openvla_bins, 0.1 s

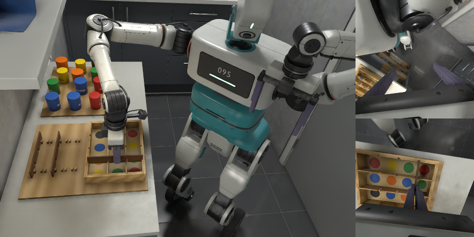R -212 138 1062, -11 72 68, 14 69 -71, 4. L 280 2 883, -10 72 68, 80 46 -38, 128. Base. Camera 911, 9 -72 -68

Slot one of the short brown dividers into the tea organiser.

127 132 132 128 128 128 0 128 128 128 128 128 128 255 128 128 128
